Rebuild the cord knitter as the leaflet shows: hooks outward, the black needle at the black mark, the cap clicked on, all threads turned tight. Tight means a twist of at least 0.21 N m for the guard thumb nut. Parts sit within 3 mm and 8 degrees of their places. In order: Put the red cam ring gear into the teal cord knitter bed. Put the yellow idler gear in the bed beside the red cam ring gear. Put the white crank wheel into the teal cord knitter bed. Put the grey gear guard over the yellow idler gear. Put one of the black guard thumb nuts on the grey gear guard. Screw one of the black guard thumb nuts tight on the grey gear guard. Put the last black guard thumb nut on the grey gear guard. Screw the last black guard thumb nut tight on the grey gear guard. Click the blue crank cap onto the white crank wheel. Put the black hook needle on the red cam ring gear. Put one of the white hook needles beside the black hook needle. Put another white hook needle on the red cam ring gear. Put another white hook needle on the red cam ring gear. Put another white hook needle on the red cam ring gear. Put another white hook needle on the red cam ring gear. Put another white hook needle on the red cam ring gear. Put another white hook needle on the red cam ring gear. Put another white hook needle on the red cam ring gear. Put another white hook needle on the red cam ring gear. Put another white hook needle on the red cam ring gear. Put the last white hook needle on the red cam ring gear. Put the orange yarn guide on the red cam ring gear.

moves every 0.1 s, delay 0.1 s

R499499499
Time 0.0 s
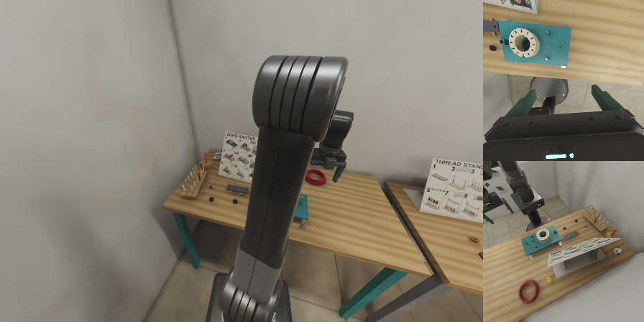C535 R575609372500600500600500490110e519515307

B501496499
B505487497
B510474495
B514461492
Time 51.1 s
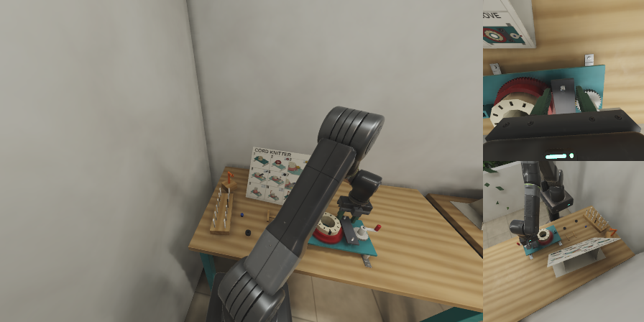C535 R617663365501600501598500480049e558539332

R482455498500498500500
R467461498500497500500
R455473497500496500500
R448489497500495500500
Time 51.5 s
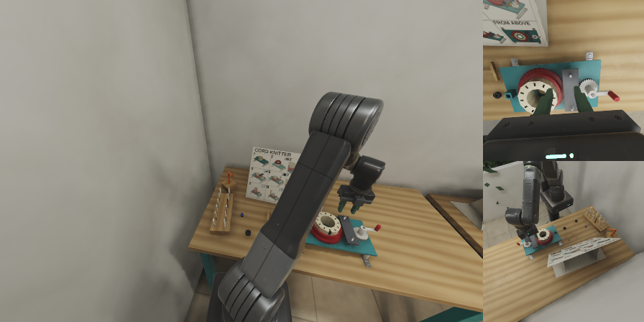C535 R610646364501600501598499482041e547530326

R445501497500495501500
R445510497499494501500
R446514496499494500500
R446517496500494500500
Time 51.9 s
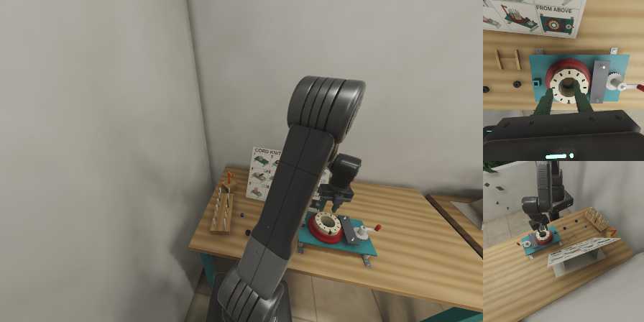C535 R588645363501600501600500490041e534523321

R447518497500494501500
R448521497500494501500
R450524497500495501500
R452528497500496500500
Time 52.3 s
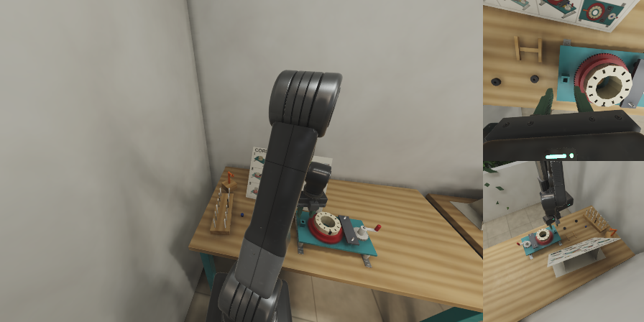C535 R565653362500600500600500499041e525521322

R456532497500496500500
R463537497500496501500
R472539498
R484533499
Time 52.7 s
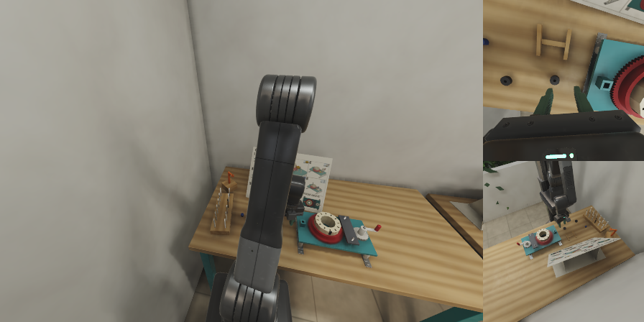C535 R547667361500600500600500505041e521525332

R493524499501499500500
R498513499
hold
hold
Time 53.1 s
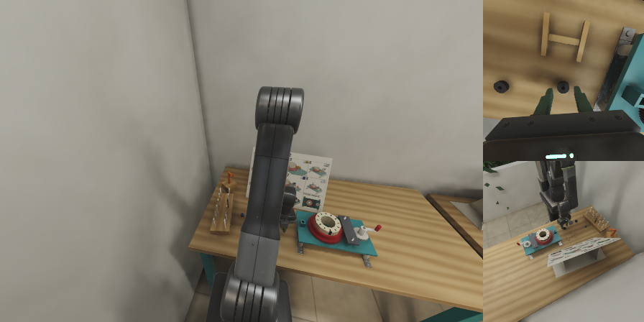C535 R543678360500600500600500507041e521531343

hold
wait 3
R500500500
hold
hold
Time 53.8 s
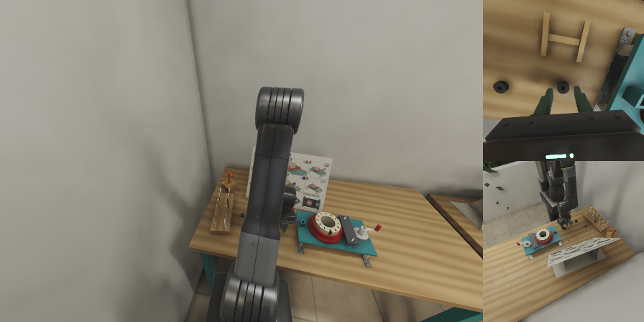C535 R543678361500600500600500507041e521531343

R500499499
R500500499
R499507499
R499514498
R499514498
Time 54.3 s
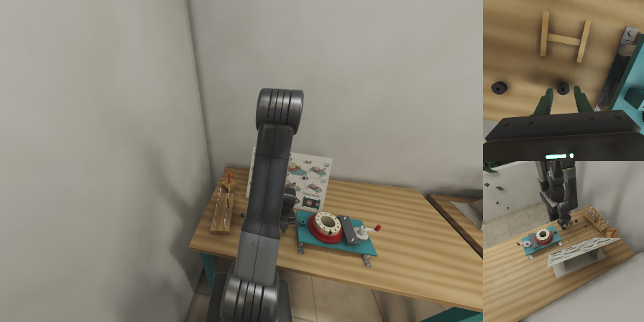C535 R543680361500600500600500507041e521532345

R500510499
R500506499
R500504499
R499502499
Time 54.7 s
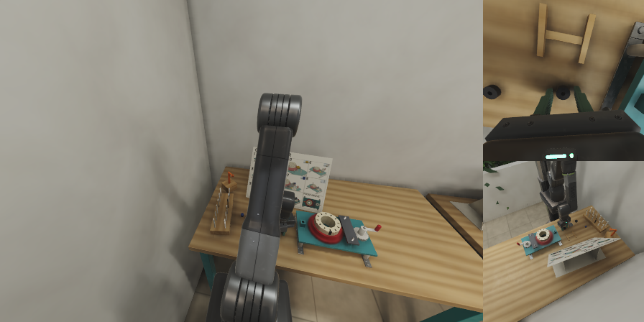C535 R543685360500600500600500507041e523536349

hold
hold
R500499499499500500460
hold
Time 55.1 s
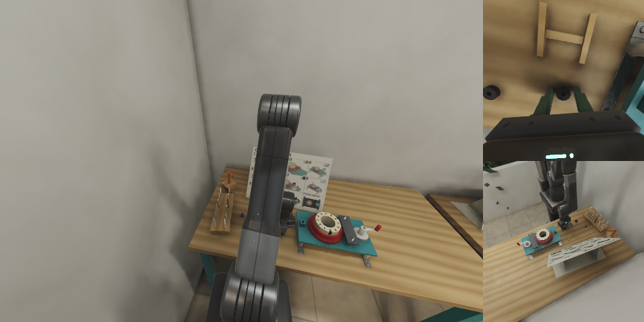C535 R542685360500600500600500507041e523536350

hold
hold
hold
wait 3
R500488499501498500500
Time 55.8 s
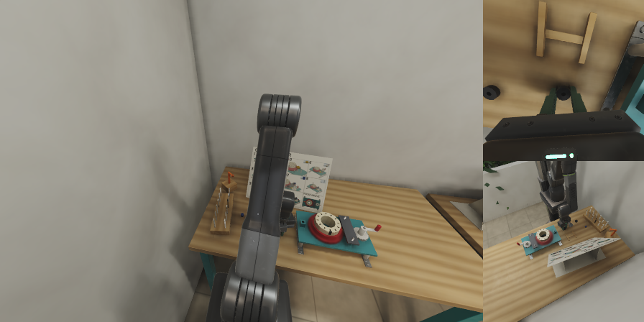C535 R543685360500600499600500507026e523536350

R502474499501496500500
R507461497500493500500
R514455495499488500500
R523455493500483500500
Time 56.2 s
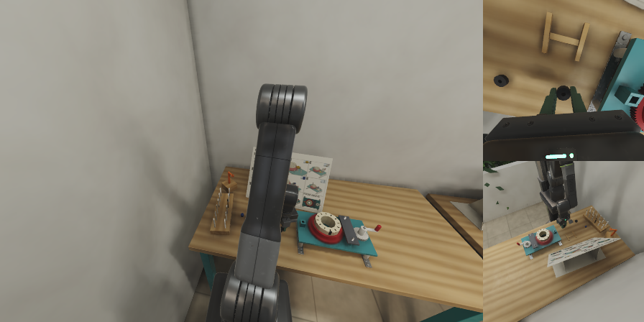C535 R545673360500600500599500515026e521529340

R530458492500478500500
R537464489500473500500
R543470488499469500500
R546477487499464499500
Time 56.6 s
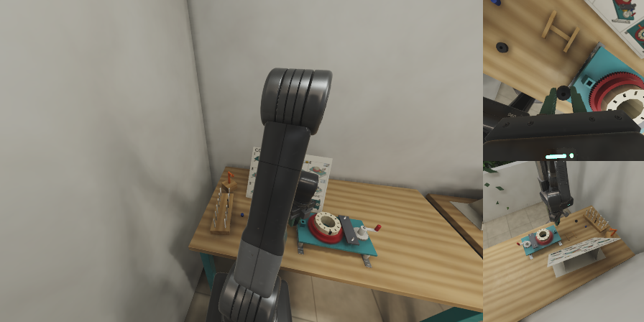C535 R558656356499600500588500548026e523520322

R548481488500461499500
R548485487500460499500
R549488487500460499500
R550490486500460499500
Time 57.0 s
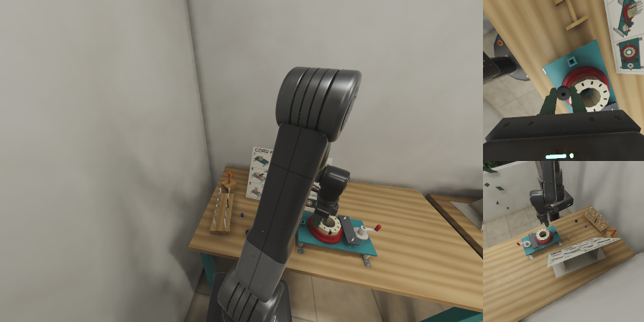C535 R579648351500600500548500588026e529519315

R550492486500461499500
R550497486500463499500
R550504487500466499500
R543515488500473499500
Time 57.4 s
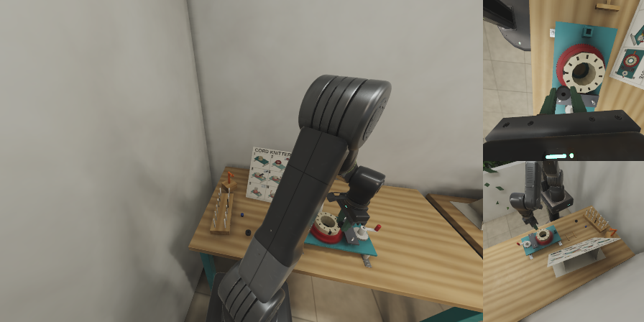C535 R600646345500600500494500600026e539522315

R534524490500480499500
R520526494500488499500
R507521498500494499500
R500511500500497499500
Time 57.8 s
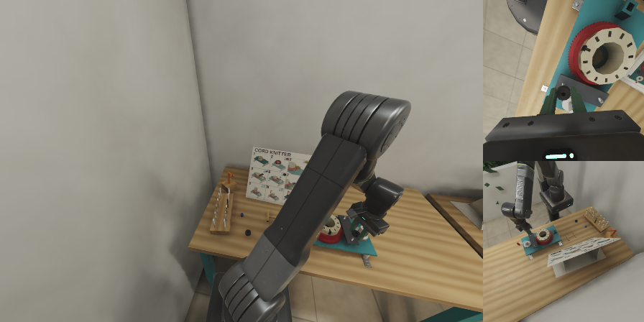C535 R613656342500600500469500595026e552529318

hold
R499500499
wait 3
R498499500
hold
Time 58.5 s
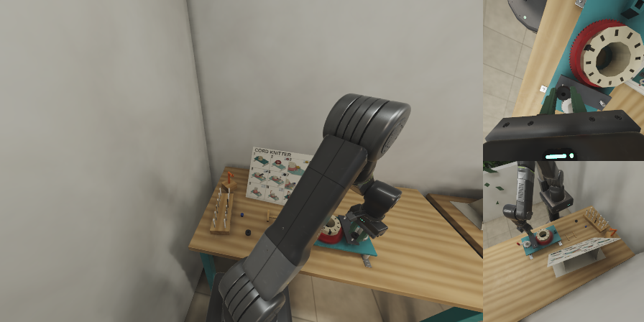C535 R613658342501600500468500595026e554530319

hold
hold
R499500499
R499502499
R498504499
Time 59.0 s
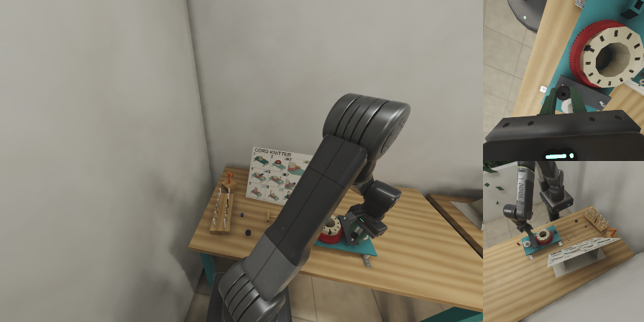C535 R613658342501600500468500595026e554530319

R498506499
R499506500
R499506500
R499504500
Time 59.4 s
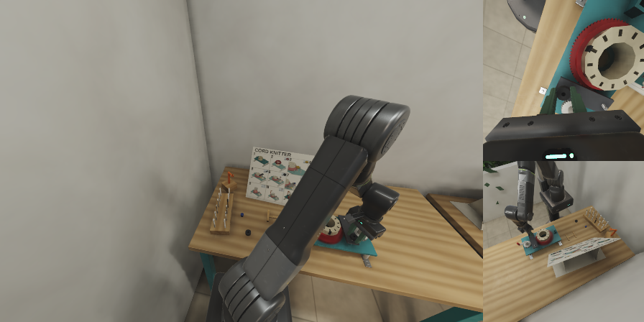C535 R613660342501600500468500595026e555531320

hold
hold
R499500499500524500500
R499500499500547500500
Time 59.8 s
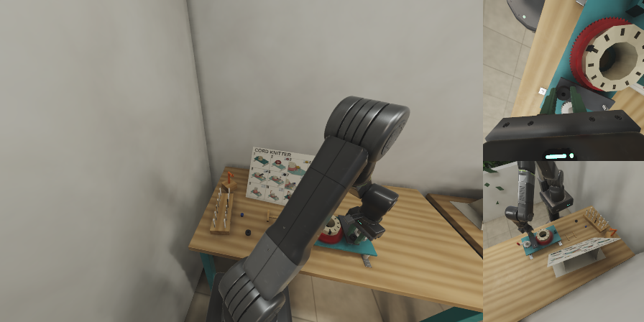C535 R613661342501600500471500596026e556532321

R499500499500557500500
R499500499500557500500
R499500499501557500500
R499500499501557500500
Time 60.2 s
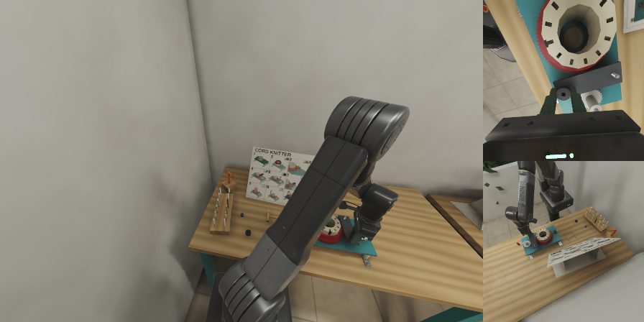C535 R613661342501600500551500586026e556532321

R499500499501558500500
R498500499500558500500
R498500499500557500500
R498499499500557500500
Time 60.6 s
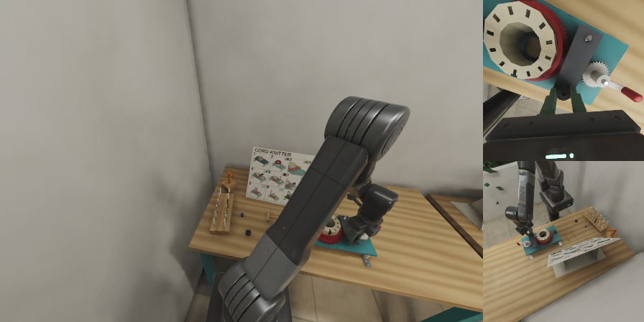C535 R613661342501600500598499519026e556532321

R498499499501558500500
R498499499501558500500
R498499499501557500500
R498499499501557501500
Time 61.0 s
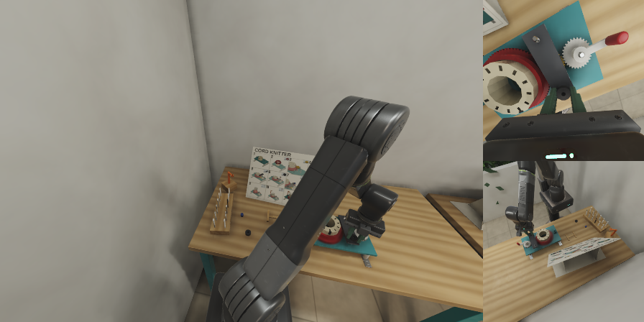C535 R612661342501600500579499439025e555532321

R498499500501557501500
R498499500501558500500
R498499500501558500500
R498499500501557500500
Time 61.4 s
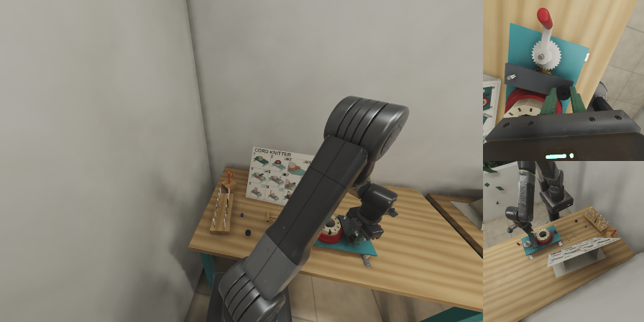C535 R612661342501600500507500400025e555532321

R498499500501557500500
R498499500501557500500
R498499500501558500500
R499499500501558500500
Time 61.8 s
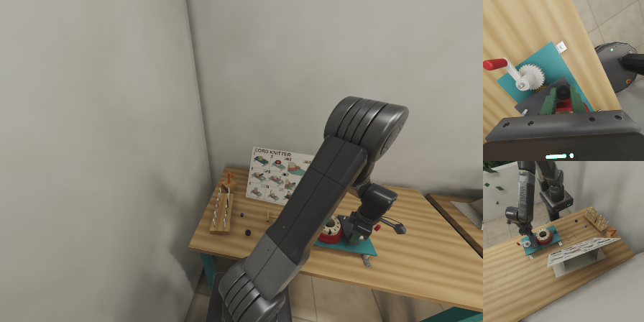C535 R612661342501600499430500428025e555532321

R499499500501557500500
R499499500501557499500
R499499500501558499500
R499499500501554499500
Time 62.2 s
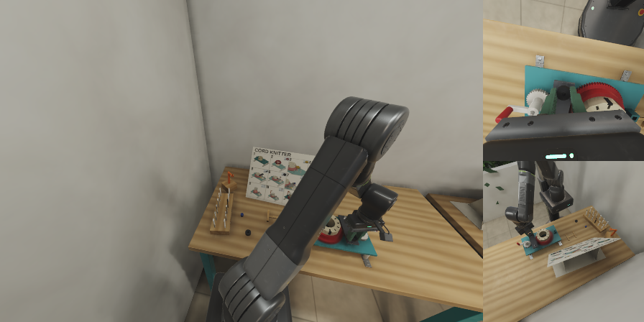C535 R613661342500600499400500505025e556532321

R499499500501534499500
hold
R498499500501502500500
hold
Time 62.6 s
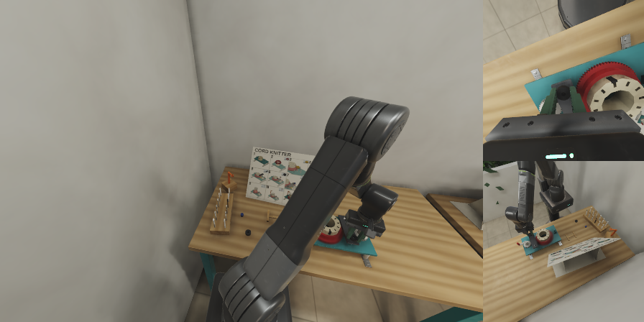C535 R613661342501600500410501544025e556532321

hold
R498499500500499500510
hold
hold
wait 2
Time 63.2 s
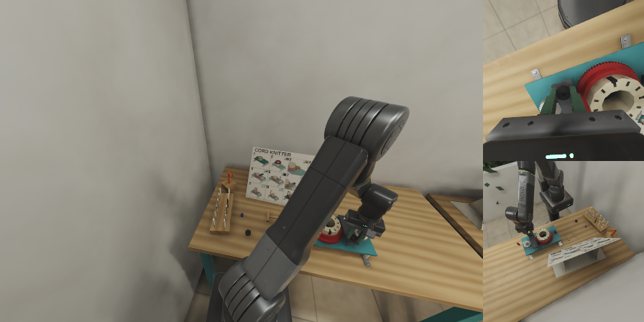C535 R613661342501600500410501544031e555532321

hold
R500499499500496500500
R499499499500477500500
R499500499500456500500
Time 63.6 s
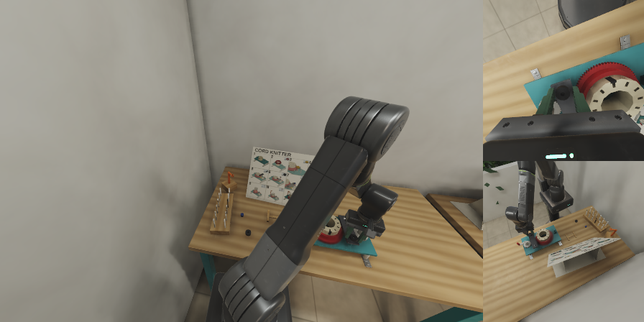C535 R613661342501600500409500542035e556532321

R499500500500445500500
R499500500500443500500
R499499500500442500500
R498499499500442500500
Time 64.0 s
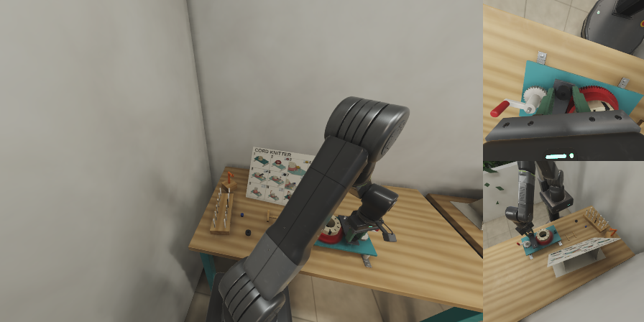C535 R613661342500600500404500471035e556532321

R499499499500443499500
R499500499500443499500
R499500499499442500500
R499500499499442500500
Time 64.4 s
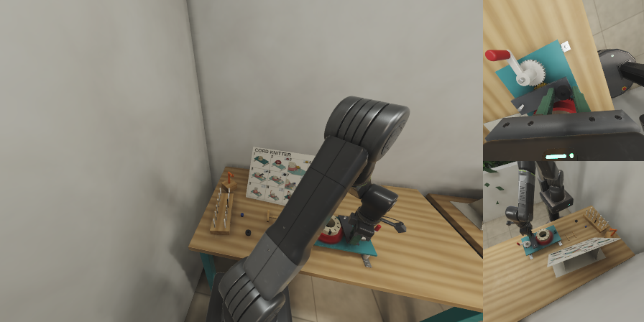C535 R612661342501600500458501409035e556532321

R499500500500443500500
R499499499500443500500
R499499499500443500500
R499500499499443500500
